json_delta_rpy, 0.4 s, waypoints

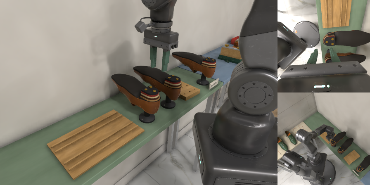R 309 -166 262, 1 0 -100, 78 -62 0, 40. Camera 305 464 519, 10 -86 -50, -99 -12 0

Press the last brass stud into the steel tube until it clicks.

{"arm": {"position": {"x": 0.0, "y": -0.4, "z": 5.8}, "rotation": {"roll": 0.0, "pitch": 0.0, "yaw": -0.6}}}
